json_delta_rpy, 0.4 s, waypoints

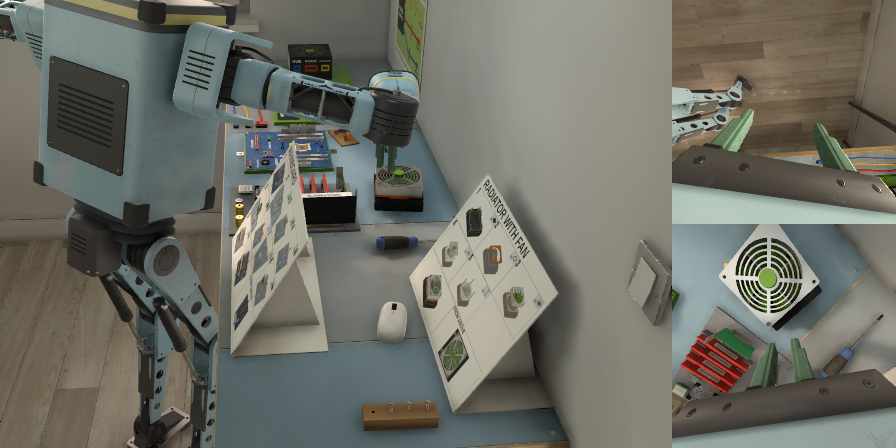R 414 -397 141, 8 3 -100, 7 -100 -2, 20. L 241 419 263, 0 1 -100, 91 41 1, 82. Base. Camera -1065 -1266 1021, 70 48 -53, 58 -82 2

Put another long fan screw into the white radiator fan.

{"right": {"position": {"x": -18.4, "y": -21.9, "z": 34.0}, "rotation": {"roll": -0.8, "pitch": 4.0, "yaw": -11.7}}, "left": {"position": {"x": -0.1, "y": 0.0, "z": 0.1}}, "base": {"forward": -0.1, "left": -0.3, "turn_left": -0.1}}
